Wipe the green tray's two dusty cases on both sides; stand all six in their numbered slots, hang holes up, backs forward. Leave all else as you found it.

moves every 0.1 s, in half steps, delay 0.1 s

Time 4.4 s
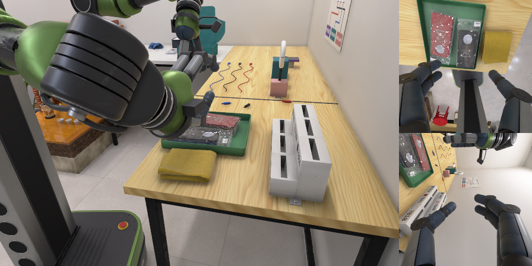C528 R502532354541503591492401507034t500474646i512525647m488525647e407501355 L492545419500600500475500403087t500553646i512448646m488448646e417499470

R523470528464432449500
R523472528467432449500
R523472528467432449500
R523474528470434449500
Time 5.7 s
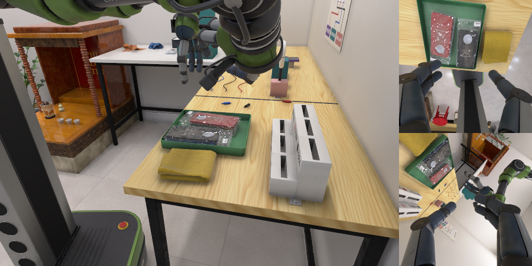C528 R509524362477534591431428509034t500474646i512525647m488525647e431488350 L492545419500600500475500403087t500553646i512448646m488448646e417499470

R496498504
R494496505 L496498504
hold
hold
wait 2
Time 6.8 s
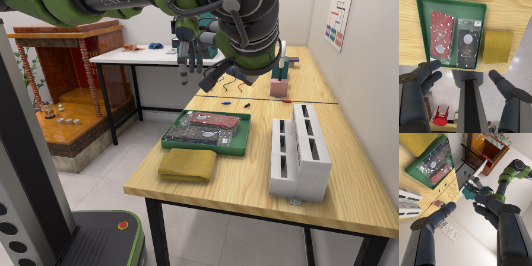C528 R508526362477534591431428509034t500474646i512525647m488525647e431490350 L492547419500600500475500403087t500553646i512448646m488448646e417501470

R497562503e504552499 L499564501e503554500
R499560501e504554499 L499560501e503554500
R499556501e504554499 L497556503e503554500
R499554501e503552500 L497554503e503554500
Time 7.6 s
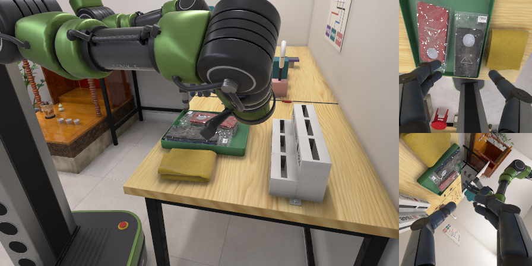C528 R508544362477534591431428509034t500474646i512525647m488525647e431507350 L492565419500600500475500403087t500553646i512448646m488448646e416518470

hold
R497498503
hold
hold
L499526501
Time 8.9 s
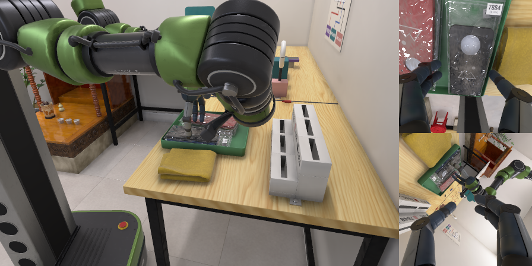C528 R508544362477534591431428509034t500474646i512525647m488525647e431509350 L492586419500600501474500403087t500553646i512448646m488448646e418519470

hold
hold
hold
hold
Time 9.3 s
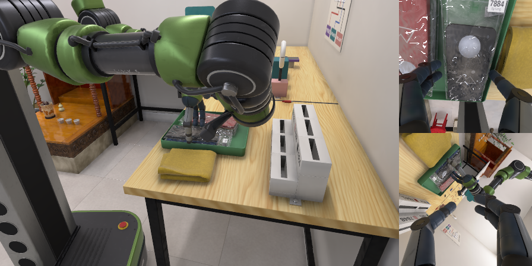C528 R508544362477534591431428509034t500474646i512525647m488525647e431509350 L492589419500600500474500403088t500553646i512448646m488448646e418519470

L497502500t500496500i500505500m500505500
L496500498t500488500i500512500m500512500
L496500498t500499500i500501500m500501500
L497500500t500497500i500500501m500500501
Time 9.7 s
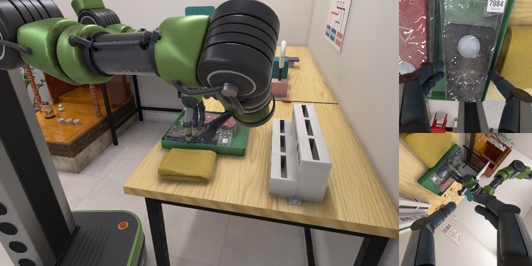C528 R508544362477534591431428509034t500474646i512525647m488525647e431509350 L492589418500600499474499403079t500550645i512454646m488454646e418519470

Lt500496500i500500501m500500501
Li500502500m500502500
Lt500494501i500505500m500505500
hold
L497498503t500493500
hold
L497498503
Li500504500
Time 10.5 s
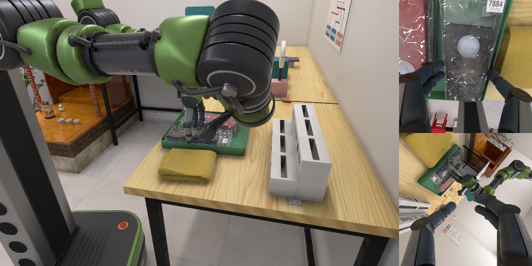C528 R508544362477534591431428509034t500474646i512525647m488525647e431509350 L492589418500600500474500403079t500549646i512453647m488453647e418519469

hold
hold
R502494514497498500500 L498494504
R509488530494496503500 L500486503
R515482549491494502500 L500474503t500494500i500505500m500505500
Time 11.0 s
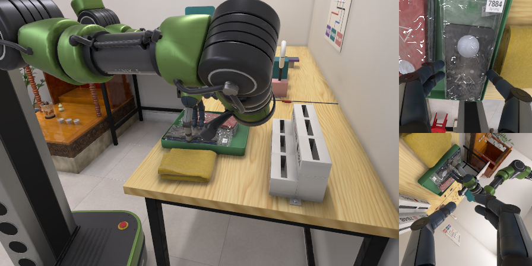C528 R509544363476534591431428509034t500474646i512525647m488525647e431509350 L492589418500600500474500403077t500548645i512454647m488453647e418519469

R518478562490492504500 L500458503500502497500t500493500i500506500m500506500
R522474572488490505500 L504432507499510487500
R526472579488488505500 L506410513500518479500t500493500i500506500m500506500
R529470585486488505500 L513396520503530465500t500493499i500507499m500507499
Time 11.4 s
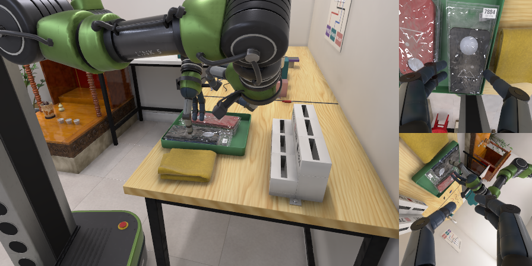C528 R512541373471539587433427510034t500474646i512525647m488525647e434508354 L493581419504600500472501404065t500541645i512459647m488459647e417519470

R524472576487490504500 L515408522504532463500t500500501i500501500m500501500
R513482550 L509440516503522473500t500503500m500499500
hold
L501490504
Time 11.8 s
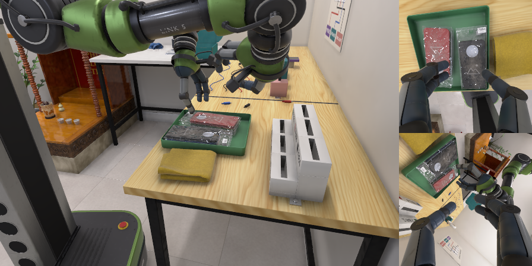C528 R516537384465543583434426511034t500474646i512525647m488525647e439505359 L496568422521598499459508409061t500540646i512461647m488461647e412521472

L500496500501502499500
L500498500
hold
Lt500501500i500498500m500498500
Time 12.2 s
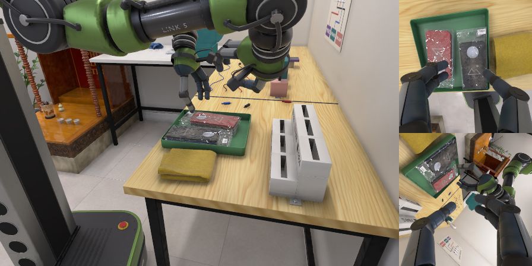C528 R516537384465543583434426511034t500474646i512525647m488525647e439505360 L496567422522597500458509410063t500541645i512461647m488461647e412521472

L494506500498496504500t500510500i500490500m500490500
L493516495499490511500t500512500i500488500m500487500
L489528491499484520500
L486538488497478527500
L486546488497478527500
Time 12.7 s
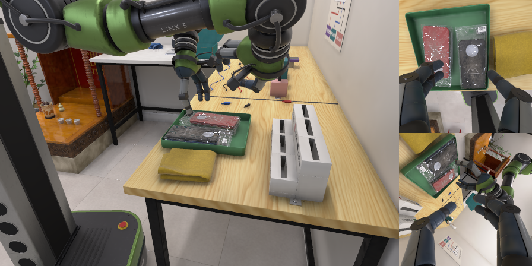C528 R516537384465544583434426511034t500474646i512525647m488525647e439505360 L495570421517599500461507408084t500551645i512450647m488450647e413521472

L488554490499480525500
L490556492498486518500i500499500
L493556495498490513500
L494554500
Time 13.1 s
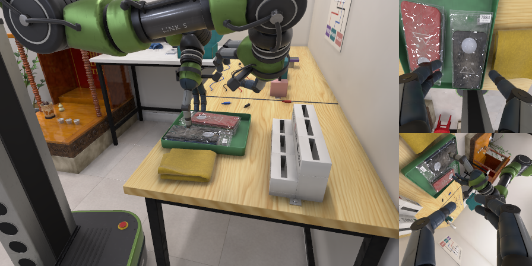C528 R516537384465543583434426511034t500474646i512525647m488525647e439505360 L493578419503600501471501404087t500553645i512449647m488448647e417519470

L496548501
L497540500
L497532500
L497522500
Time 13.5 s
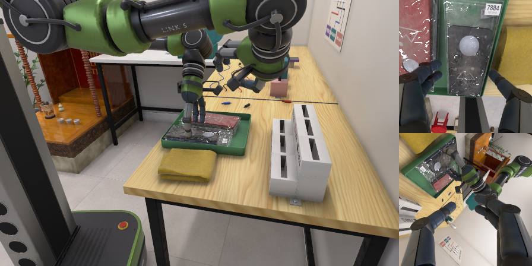C528 R516537384465543583434426511034t500474646i512525647m488525647e439505360 L493587419500600500474500404087t500553645i512448647m488448647e418519469

hold
hold
hold
Lt500498500i500501500m500501500
Lt500489500i500509500m500510500
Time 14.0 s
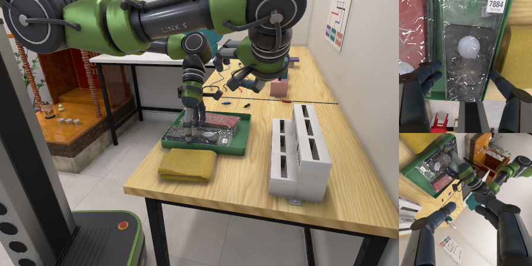C528 R516537384465543583434426511034t500474646i512525647m488525647e439505360 L492589418500600500473500404087t500553645i512448647m488448647e419519469

L497500500t500488500i500511500m500512500
Lt500498500i500500499m500501500
Lt500497500i500501500m500499500
Lt500495500m500501500
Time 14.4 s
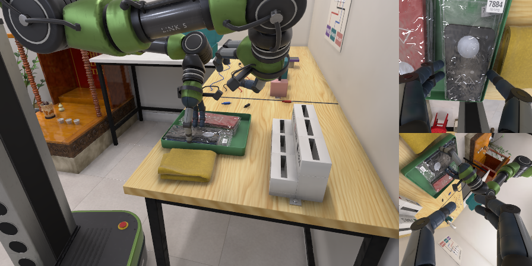C528 R516537384465543583434426511034t500474646i512525647m488525647e439505360 L492589418500600500473500404079t500549645i512452646m488452647e419519469

L499500501i500503500m500503500
L499498501t500493500i500505500m500506500
Li500506500
L499496501
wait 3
L497498503t500492500i500506500m500506500
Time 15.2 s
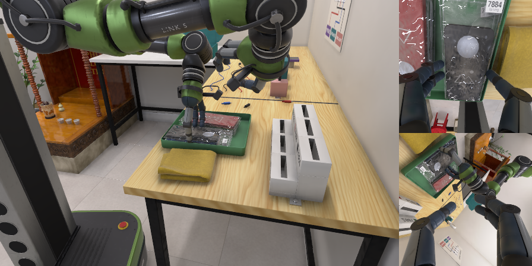C528 R516537384465543583434426511034t500474646i512525647m488525647e439505360 L492589418500600500473500404077t500547645i512453646m488453647e419519469

hold
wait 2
R500496508 L499494501
R502494514497498500500 L499486501
R506490522496496501500 L499472501
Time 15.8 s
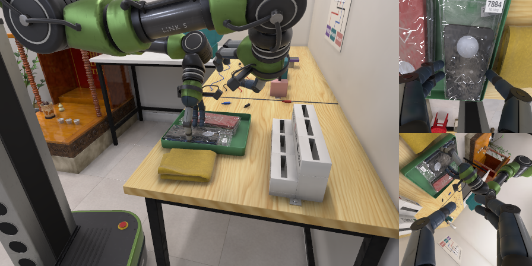C528 R516537384465543583434426511034t500474646i512525647m488525647e439505360 L492589418500600500473500404076t500546645i512453646m488453647e418519469

R509488527496496501500 L500458503499504496500
R510486532494496503500 L504434507499510487500
R511486536493496501500 L506412513501518477500
R512484537493496501500 L513396520503528465500
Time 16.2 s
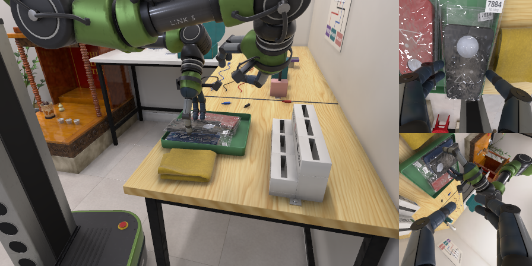C528 R518536388463545581434426512034t500474646i512525647m488525647e441503362 L493581419504600500470501405076t500546645i512453646m488453647e417519470

R511484539493496501500 L517392528505538455500
R511484539494496503500 L523394534507546445500
R511484539494494503500 L525400537510550440500
R511486539496494501500 L527408538510552437500
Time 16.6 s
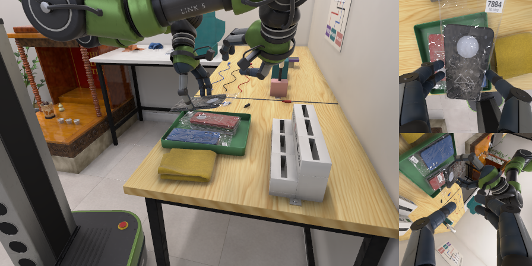C528 R520533394460548578435425513034t500474646i512525647m488525647e445501365 L497564423530595498452513413076t500546645i512453646m488453647e411522473

R508488536494496500500 L527418535511550438500
R506488530494496500500 L526432531510544445500
R503490524 L520446525509536457500
R499494517499498501500 L513464518506524471500
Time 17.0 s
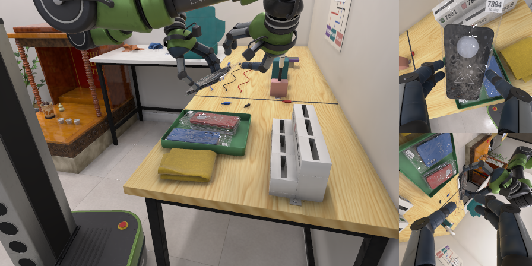C528 R522531400458550576435425513034t500474646i512525647m488525647e448499367 L502550428558581490439536430076t500546645i512453646m488453647e404524476

hold
R498498504
hold
hold
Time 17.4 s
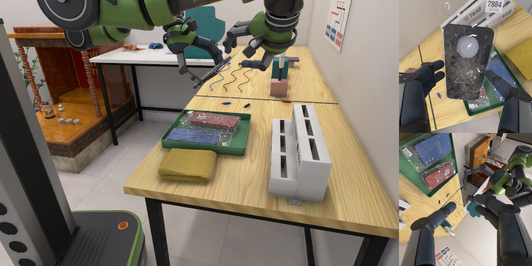C528 R522531401457550575435425513034t500474646i512525647m488525647e448498368 L504547430565575487437543435076t500546645i512453646m488453647e402525477

L497498500
hold
R497498500
L497498500
R497498497
hold
L497498500
hold
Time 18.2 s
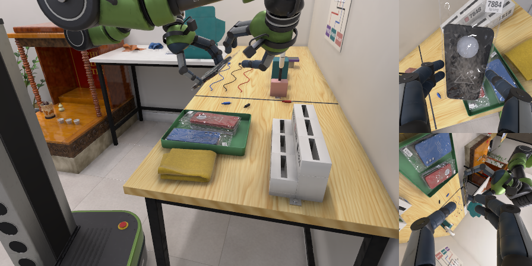C528 R522531401457550575435425513034t500474646i512525647m488525647e448498368 L504547430565575487437543435076t500546645i512453646m488453647e402525477

hold
R489506515t500505500i500495500m500495500
R480516532
R473526544t500505500i500495500m500495500
R471528548t500505500i500495500m500495500
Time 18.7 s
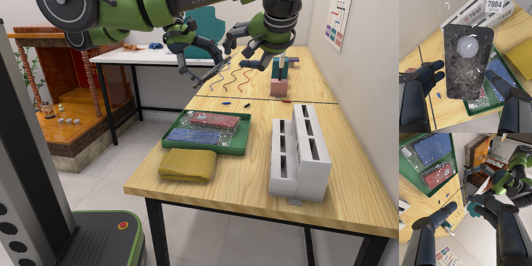C528 R521532403457550575435425513028t500477646i512522647m488522647e447499369 L504547429565575487437543435076t500546645i512453646m488453647e402525477

R476524541t500505500i500495500m500495500
R480518532t500505500i500495500m500495500
Rt500505500i500495500m500495500
R492504510t500505500i500495500m500495500
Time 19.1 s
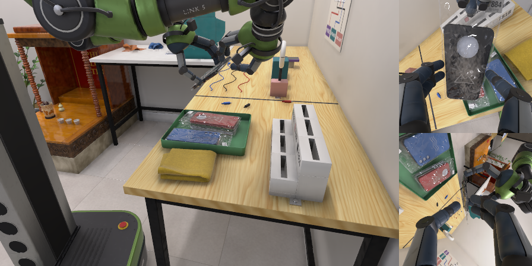C528 R518536410457550575435425513016t500483646i512516647m488516647e443503372 L504547429565575487437543435076t500546645i512453646m488453647e402525477

Rt500505500i500495500m500495500
Rt500505500i500495500m500495500
Rt500505500i500495500m500495500
R497498500t500505500i500494500m500494500
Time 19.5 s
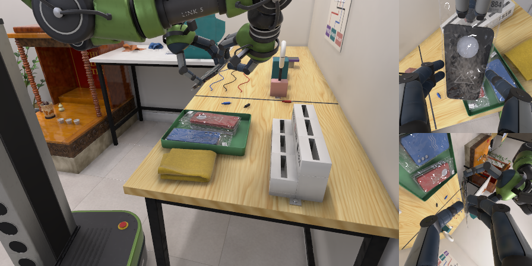C528 R517537411457550575435425513005t500488646i512511647m488511647e443503373 L504547429565575487437543435076t500546645i512453646m488453647e402525477

Rt500501500i500499500m500499500
Rt500509496i500493497m500493497
Rt500520489i500485492m500485492
Rt500529481i500477487m500477487
Rt500527482i500477487
Rm500477487
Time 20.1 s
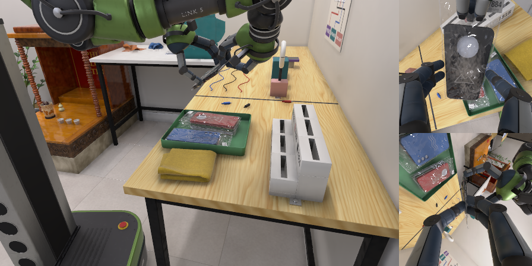C528 R517537411457550575435425513000t500494644i512506646m488506646e443503373 L504547429565575487437543435076t500546645i512453646m488453647e402525477

Lt500496500i500503500m500503500
Lt500501500i500500501m500499500
Lt500502500i500498500m500498500
Lt500503500i500497500m500497500
Lt500506500i500495500m500495500
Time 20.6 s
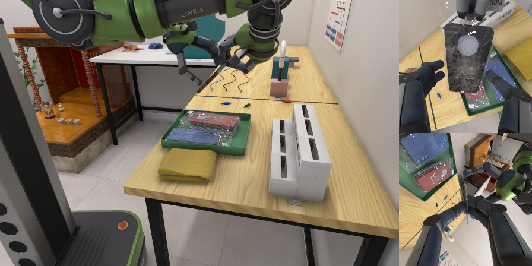C528 R517537411457550575435425513000t500495644i512506646m488506646e443503373 L504547429565575487437543435077t500547645i512453647m488453647e402525477

Rt500524484i500477487 Li500496500
hold
hold
L497496500
L493492501
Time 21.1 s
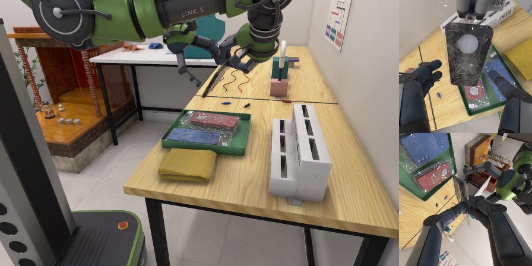C528 R517537411457550575435425513000t500495643i512506646m488506646e443503373 L504547429565575487437543435087t500553645i512448647m488448647e402525477

L486482505501500501500
R497498500499500499500 L474470510501498504500
R494498497492502497500 L476472524499490514500
R489498491479508492500 L488486543497478527500
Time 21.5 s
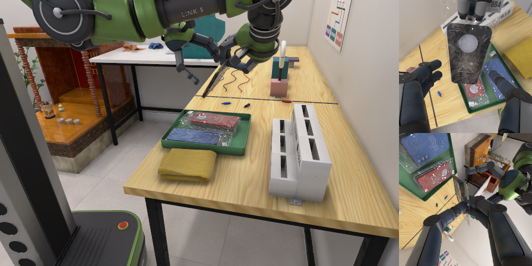C528 R517537411457550575435425513000t500495643i512506646m488506646e443503373 L502545430564576487437543435087t500553645i512448647m488448647e401525478

R479498484467516487500 L505506555494468535500
R471498477456522481500 L514520560491464532500
R464496473447524478500 L517530555490464528500
R456494470439526475500 L519536550492468524500
